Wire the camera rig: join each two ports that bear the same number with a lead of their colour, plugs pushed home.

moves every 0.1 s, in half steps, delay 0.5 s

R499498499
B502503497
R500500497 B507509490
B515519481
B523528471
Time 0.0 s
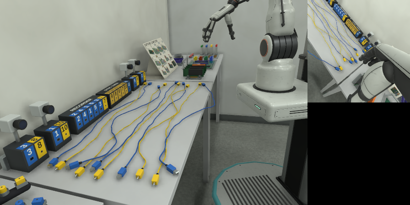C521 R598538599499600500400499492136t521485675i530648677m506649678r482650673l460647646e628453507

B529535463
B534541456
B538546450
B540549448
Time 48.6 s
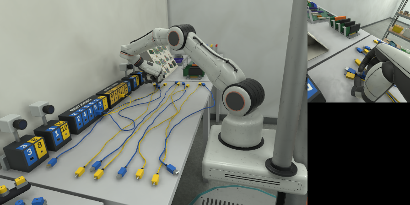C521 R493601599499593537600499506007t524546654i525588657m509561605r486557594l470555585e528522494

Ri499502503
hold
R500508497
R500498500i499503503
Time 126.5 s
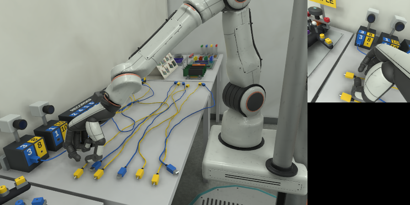C521 R437601393490593464408505539008t524546655i525588656m509562605r486557594l470555585e559488436

hold
hold
hold
Rt500503500i500498500
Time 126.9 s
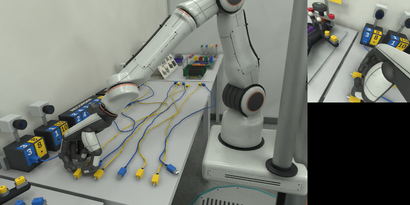C521 R435607388491593463408506539008t524546655i525588656m509562605r486557594l470555585e554490433

Rt500505500i501496500
hold
Rt500503500i500496500
Rt500499500i500499500
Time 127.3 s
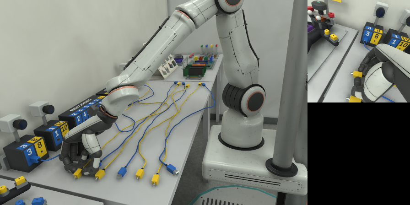C521 R435608388490592463408506539007t525546655i525588656m509562605r486557594l470555585e553490433

Rt500502498i500497498m500500498r500500497l500501498
Rt501506497i501494497m500499495r500500496l501500496
Rt501507496i501493496r500500496l501501496
Rt501505498i501495498m500500495r500500496l501501496
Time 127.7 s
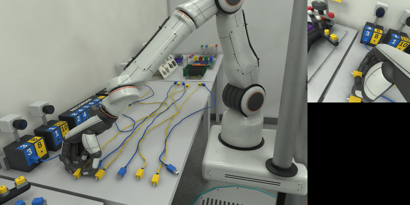C521 R435608388490592463408506539002t525550655i526585656m509562605r486557594l470555585e553490433

Rt500502500i500497500m500500495r500500496l501501496
Rr500501496
Rm500500496r500501496l500501497
Rm500500496r500501496l500501497
